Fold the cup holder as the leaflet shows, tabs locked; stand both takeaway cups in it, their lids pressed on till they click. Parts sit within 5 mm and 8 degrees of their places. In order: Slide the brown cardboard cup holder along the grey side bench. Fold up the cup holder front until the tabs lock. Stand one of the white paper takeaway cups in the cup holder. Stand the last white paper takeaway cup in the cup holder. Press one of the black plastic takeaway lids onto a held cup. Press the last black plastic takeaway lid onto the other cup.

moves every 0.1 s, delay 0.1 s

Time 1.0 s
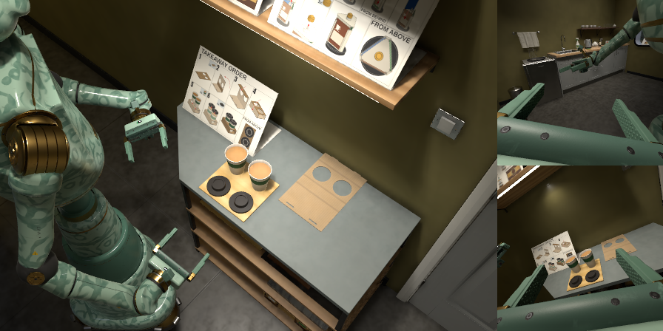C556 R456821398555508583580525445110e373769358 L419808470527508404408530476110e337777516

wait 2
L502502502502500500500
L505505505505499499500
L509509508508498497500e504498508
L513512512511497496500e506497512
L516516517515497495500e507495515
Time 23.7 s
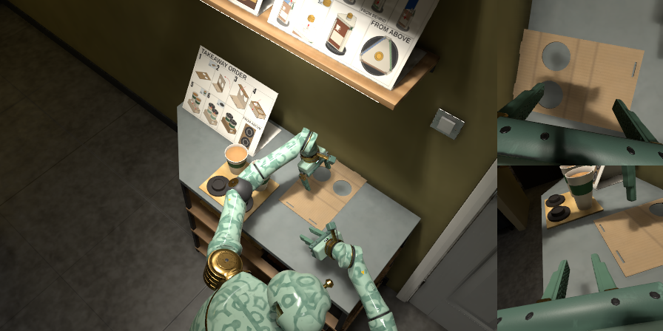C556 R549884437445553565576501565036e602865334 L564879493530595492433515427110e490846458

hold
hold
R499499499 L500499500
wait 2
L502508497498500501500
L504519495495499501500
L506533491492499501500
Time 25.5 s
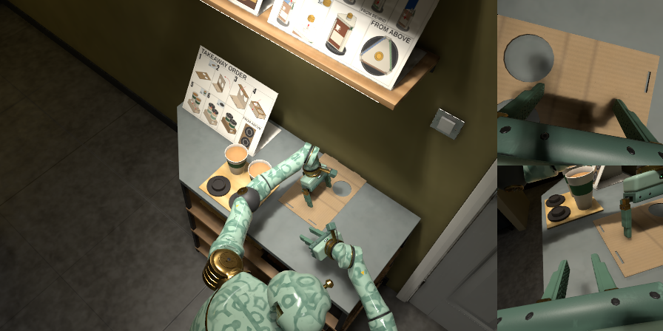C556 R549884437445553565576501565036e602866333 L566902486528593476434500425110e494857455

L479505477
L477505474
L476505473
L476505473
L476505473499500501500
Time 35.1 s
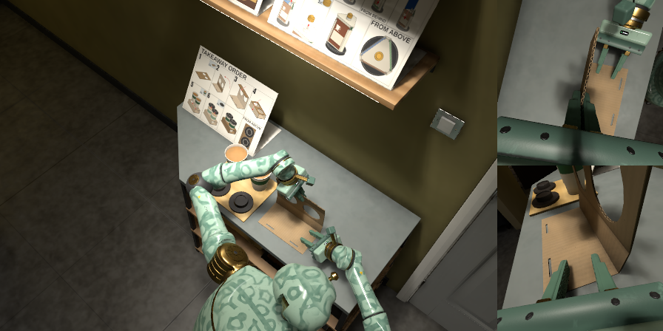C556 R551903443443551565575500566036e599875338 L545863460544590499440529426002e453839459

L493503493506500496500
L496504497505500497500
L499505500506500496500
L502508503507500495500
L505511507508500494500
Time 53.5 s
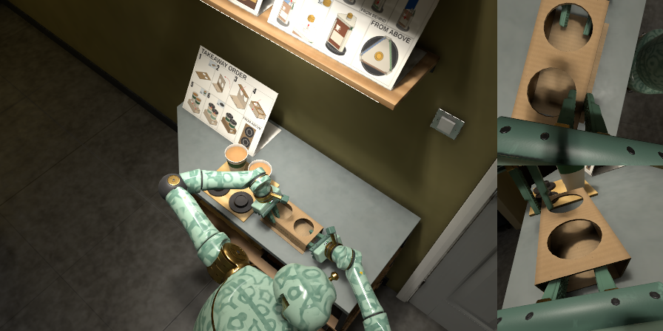C556 R552903443443551565575500566036e599875338 L523892457531593483435508424015e437827449

L500497500
L500498500501500499500
hold
hold
L499500499
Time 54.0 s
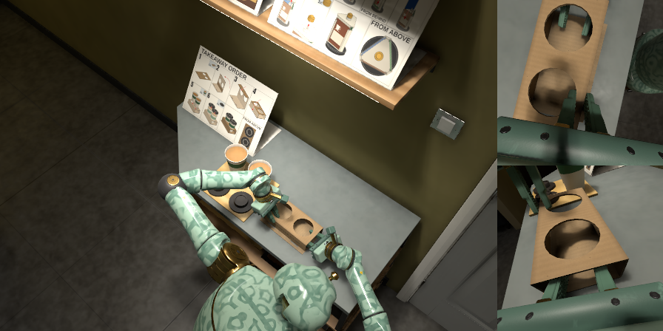C556 R552903443443551565575500566036e599875338 L522891456531594483435508425014e437826449

L497500497
L496501496
L497501496
L498501497
L499500499
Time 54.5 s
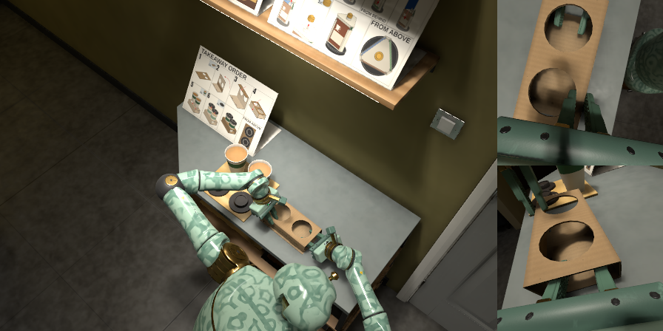C556 R552903443443551565575500566036e599875338 L521892455531593483435509425015e435824448

hold
hold
hold
L500503500
L500505501
L501506501
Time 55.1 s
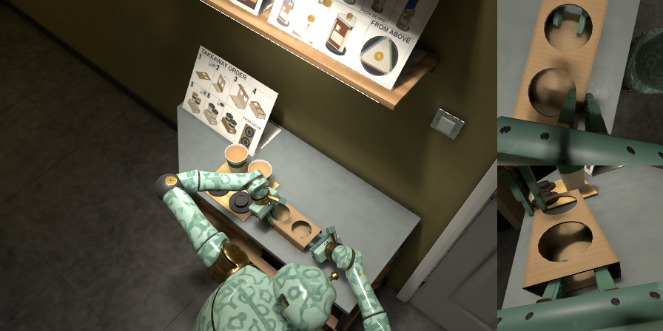C556 R552903443443551565575500566036e599875338 L521892455532593484435509425014e435824448

L502506502
L502505503
L502504503
L502504503
L503504503
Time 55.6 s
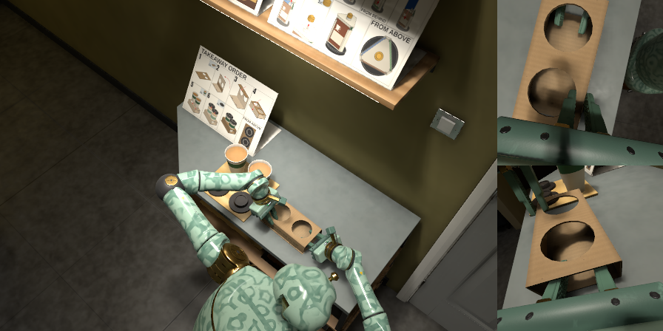C556 R551903443443551565575500566036e599875338 L521892455532593483435509424015e436825448

L503504504
hold
L503504504
hold
hold
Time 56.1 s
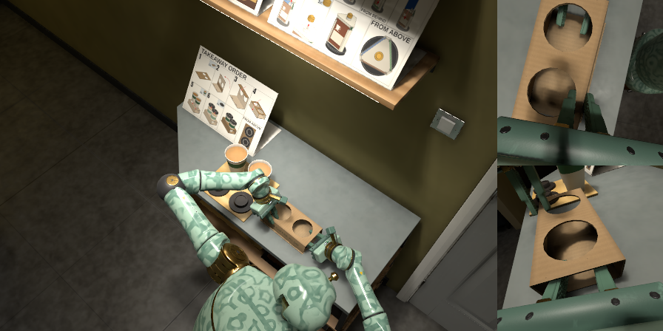C556 R551903443443551565575500566036e599875338 L522892456531594483435508424015e436826449

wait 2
L502504503
L503504503
L503504504
L503503504
L503503504
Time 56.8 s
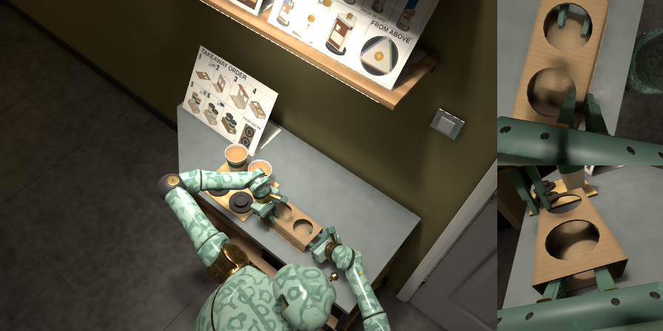C556 R551903443443551565575500566036e599875338 L522892456531594483435507424015e437826449

L503504503
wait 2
L502504503
hold
L503504504
L503505505
hold
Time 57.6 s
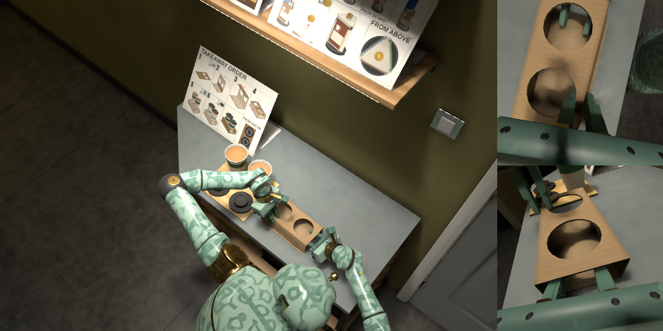C556 R552903443443551565575500566036e599875338 L523892457530594482435507424016e437827450

hold
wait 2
L500501502501501499500
L500500502502502499500
L500499501502503499500
L499498500501503499500
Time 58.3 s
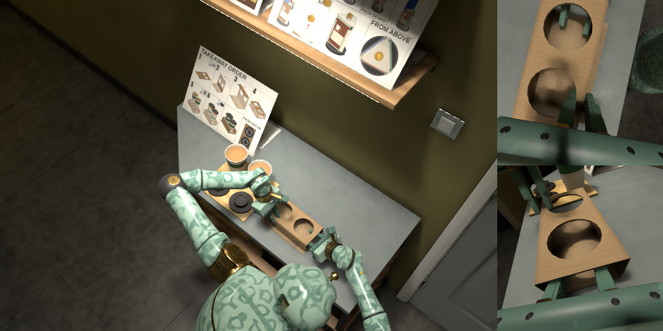C556 R552903443443551565575500566036e599875338 L523892457531594483434508425014e437827449

hold
L500498501
hold
hold
hold
L500502501
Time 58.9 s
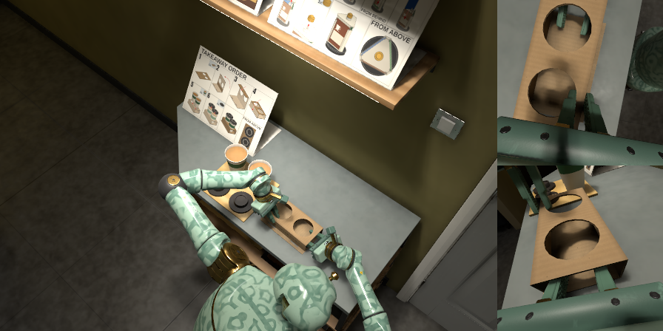C556 R552903443443551565575500566036e599875338 L522892457530594482433508426014e437827449

L500504501
L500506501
L500507501
L500508501500501501500
L500507501
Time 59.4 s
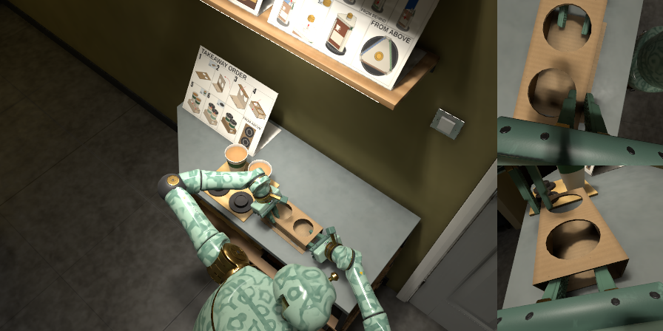C556 R551903443443551565575500566036e599875338 L522892457532593483433510426014e437826449

L500506501
hold
L500505501
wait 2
L500504500
L499504500
L499504499
L498504499
hold
L498503499
L498504498
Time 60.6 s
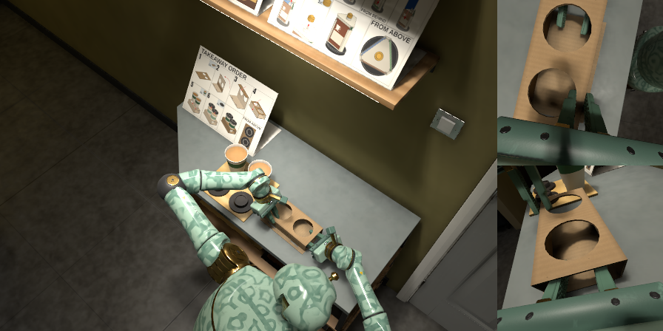C556 R552903443443551565575500566036e599875338 L522892456532593484433510426014e436826449

L498504498
hold
hold
hold
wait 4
L498503499
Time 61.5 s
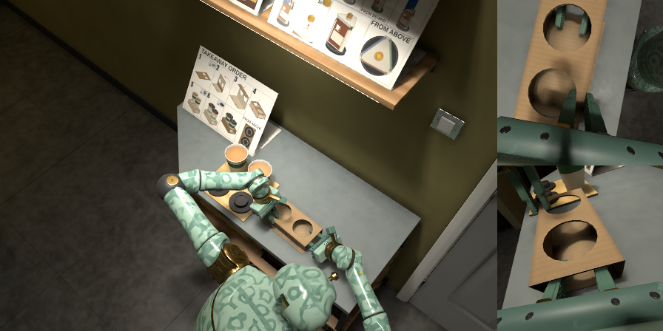C556 R552903443443551565575500566036e599875338 L522892456532593484433510427014e436825449

L498502498
hold
hold
L499502499
hold
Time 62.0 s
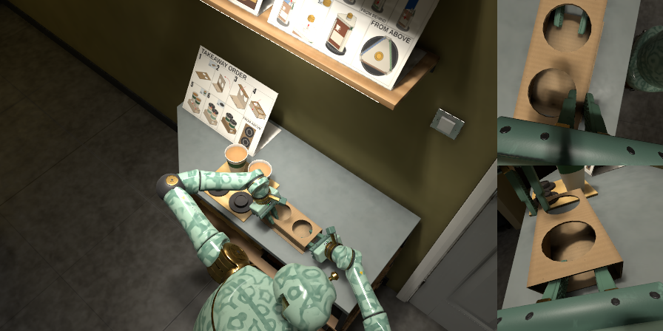C556 R552903443443551565575500566036e599875338 L521892456532593484433510427014e436825448

L499501499
hold
hold
L499502499
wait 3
L500502500
L500504501
L501504502
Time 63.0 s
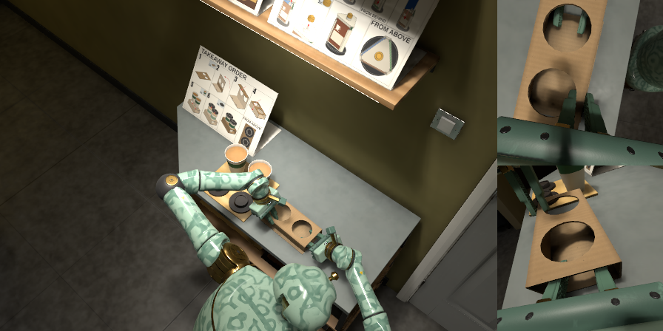C556 R552903443443551565575500566036e599875338 L521892455532593484433510427014e436825448

L502504502
L502505502
hold
L502506502
L502506503
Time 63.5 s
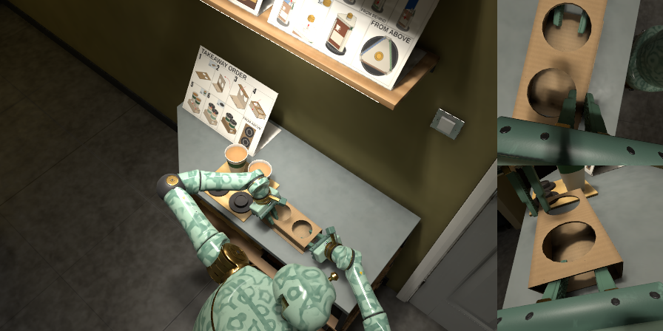C556 R551903443443551565575500566036e599875338 L521893455531593483433509427014e436825449

hold
L502505503
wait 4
R501505500 L503503503500500500528
R501500498 L503501505
R505494493 L501495504
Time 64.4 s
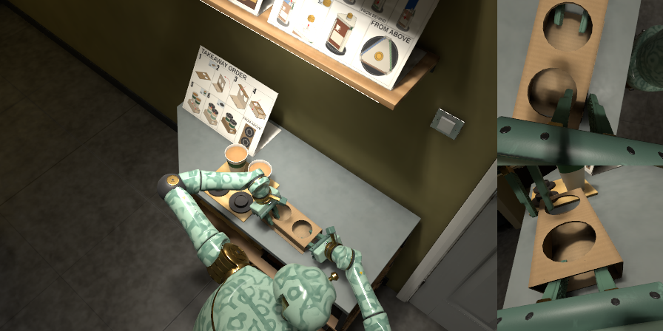C556 R552903443444552564576500566036e600875337 L522893457531593483433509427042e437826449

R509488486 L497487503
R512484483 L495482503
R513485483 L494481504
R511482485 L494480504
R508479489 L494481504
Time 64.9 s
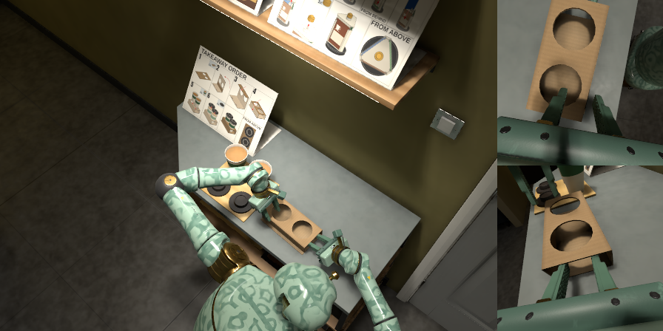C556 R557896436445553564576500565036e607872332 L520886459531593483433509427042e435824447

R504479494 L495485503
R501483498 L496491502
R500490499 L498495501
R499497499
hold
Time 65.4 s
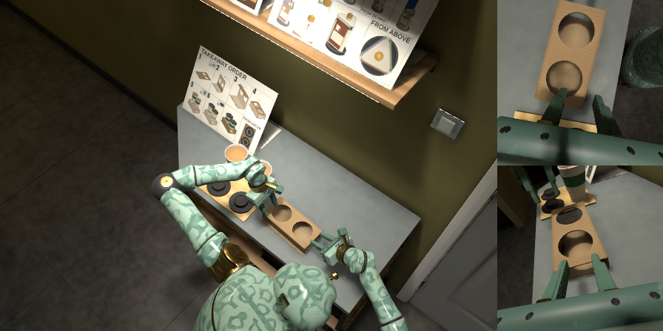C556 R559888434445553564576500565036e611868330 L518880460531593483433509427042e433821446

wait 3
L500500498
hold
L499499499
hold
hold
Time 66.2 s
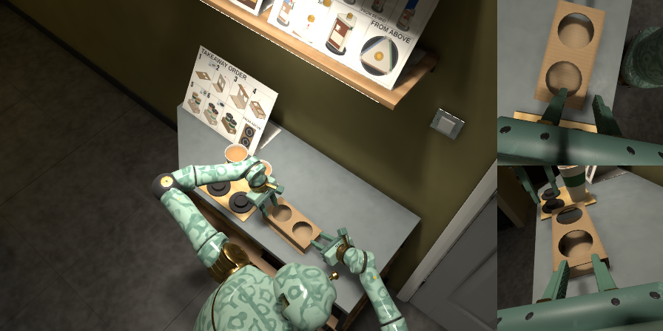C556 R559888434445553564576500566036e611868330 L518880459531593483432509427042e433821446

R501495497498502499500 L499497504500497500540
R503490494496505499500 L498493510500493500540
R506484490494509498500 L496487518499488500540
R508480486492511497500 L494484523498484500540
R510476483491513496500 L494482527498482499540
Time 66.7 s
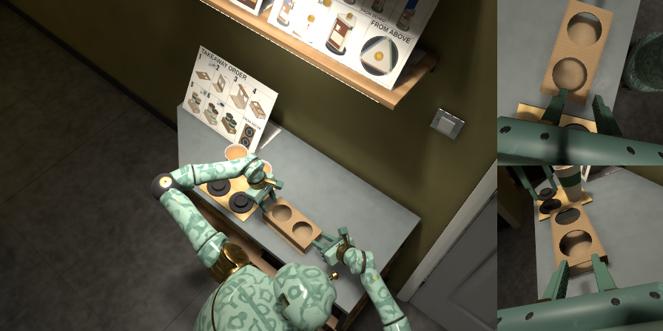C556 R560884431450557565580502560036e614865330 L517877464533593485440508420042e433820445

R510474482490514496500 L494482528498481499540
R510474482489514496500 L493485528498481500532
R510474482489514496500 L493488528499481500500
R510474481489514496500 L493491528499481499500
R510474481489514496500 L493493528498481499500e501505502
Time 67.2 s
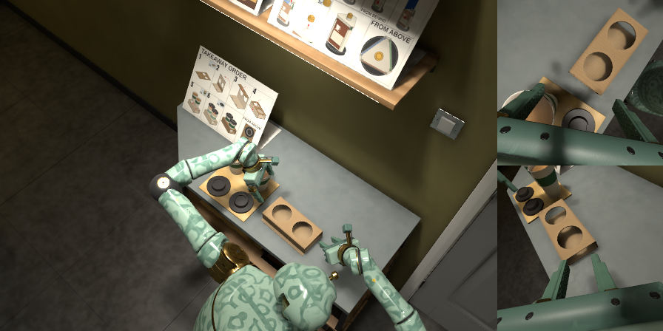C556 R566870421473573563594505535036e621845329 L514868480538592495474505404110e432818444

R510474481489514496500 L493496529498481499500
R510474481488514496500 L494499529499481500500
R510474481489513496500 L493501527499481500500
R509476482490512496500 L493501525499483500500
R506481486492510497500 L495500520499487499500
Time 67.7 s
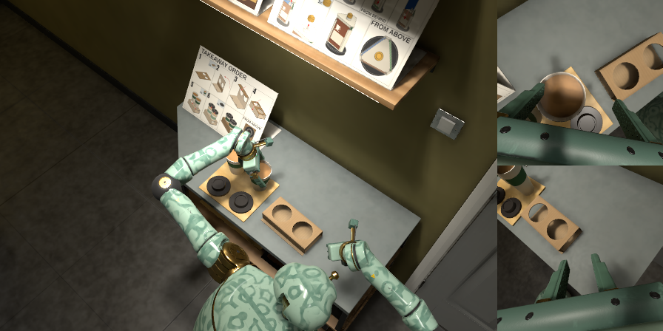C556 R571857412491584553599503512036e621829330 L510867493539592504505502400110e433821445

R504487490494507498500 L497500514499491500500
R502493495 L498500507500495500500
L499500502
R499499499499500500500
hold
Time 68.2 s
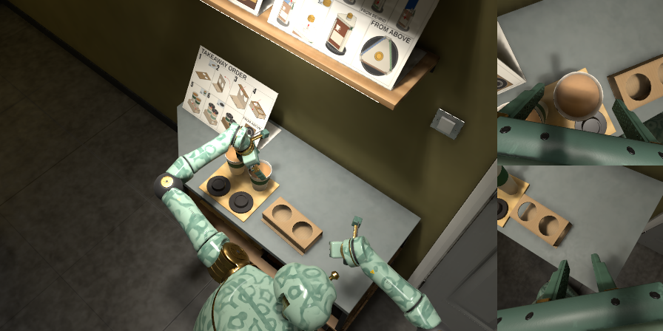C556 R573852408499589546600500501036e620820330 L509867500539592508520500402110e434822447

hold
hold
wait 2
L500498499
hold
hold
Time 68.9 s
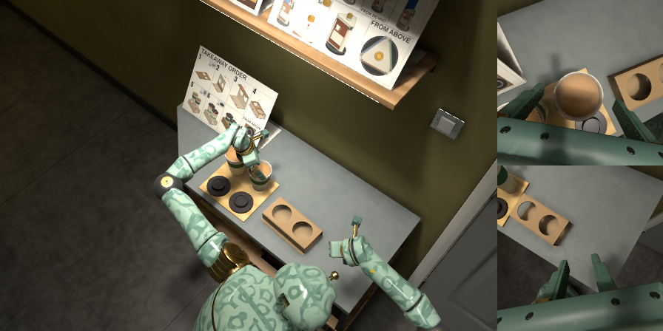C556 R573851408499589545600500501036e620820330 L509867500539592508520500402110e434822447

hold
L502506500
L504512501500499500500
L505519501
L506524501
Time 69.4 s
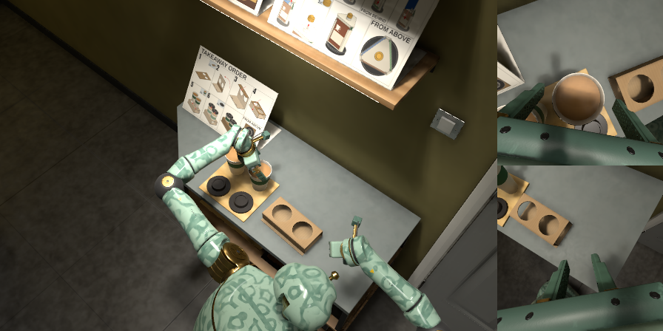C556 R573851408499589545600500501036e620820330 L510872501539592508521500402110e435823447

L506525500
L505523500
L503518500
L501513500
L500506500
